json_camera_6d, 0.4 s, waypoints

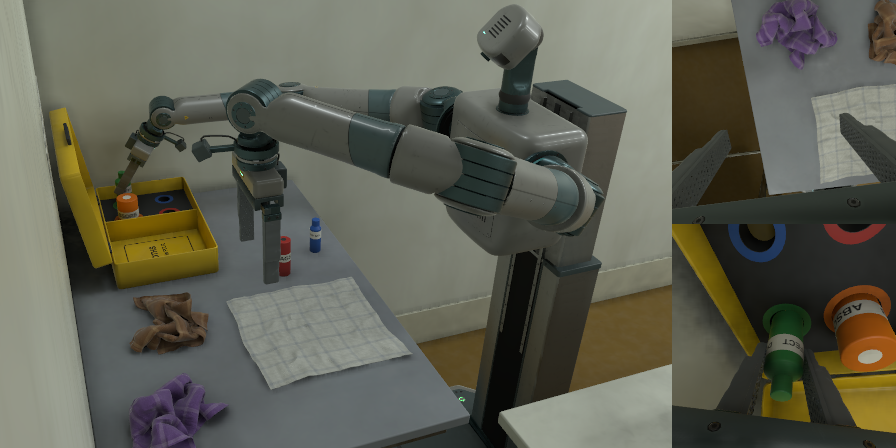R -594 -104 2059, -54 73 42, 0 49 -87, 40. L -129 50 1235, -4 87 50, -37 -47 80, 128. Base. Camera 1045, 4 -87 -49
{"right": {"position": [-0.594, -0.104, 2.059], "rotation": [0.843, 0.469, 0.263, -0.004, 0.494, -0.869], "gripper": 0.040}, "left": {"position": [-0.129, 0.050, 1.235], "rotation": [-0.926, 0.157, -0.342, -0.375, -0.471, 0.799], "gripper": 0.128}, "base": [0.000, 0.000, 0.000]}

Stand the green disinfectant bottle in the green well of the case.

{"right": {"position": [-0.596, -0.081, 2.072], "rotation": [0.843, 0.470, 0.263, -0.004, 0.494, -0.869], "gripper": 0.035}, "left": {"position": [-0.129, 0.049, 1.235], "rotation": [-0.926, 0.157, -0.342, -0.375, -0.472, 0.798], "gripper": 0.128}, "base": [0.000, 0.000, 0.000]}
